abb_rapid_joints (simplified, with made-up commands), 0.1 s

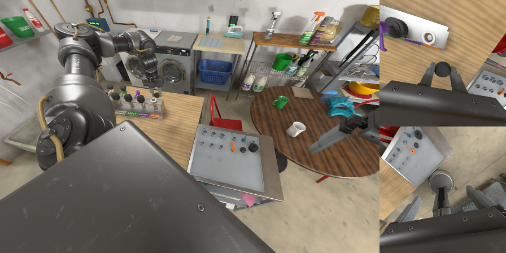R joints 158 15 -125 125 -40 46 -159, 367 -123 1359, 0 0 -100, 0 -100 0, 110. L joints 111 71 -126 82 -75 9 -43, 443 622 1081, 1 0 -100, 60 -80 1, 36. Torso joints 901. Base. Head 42 53. Camera 105 50 1589, 45 40 -80, 66 -75 0
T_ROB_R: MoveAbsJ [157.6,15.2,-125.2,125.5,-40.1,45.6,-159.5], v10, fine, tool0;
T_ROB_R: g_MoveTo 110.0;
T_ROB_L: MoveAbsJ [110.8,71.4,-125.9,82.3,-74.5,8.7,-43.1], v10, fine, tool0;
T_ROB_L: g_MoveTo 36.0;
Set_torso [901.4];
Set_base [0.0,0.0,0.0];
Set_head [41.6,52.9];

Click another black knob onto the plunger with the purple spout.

T_ROB_R: MoveAbsJ [157.5,15.1,-125.2,125.6,-40.0,45.4,-159.4], v10, fine, tool0;
T_ROB_L: MoveAbsJ [114.2,74.1,-127.8,73.7,-77.9,10.0,-55.5], v400, fine, tool0;
T_ROB_L: g_MoveTo 26.6;
Set_torso [902.6];
Set_base [-0.1,0.0,0.0];
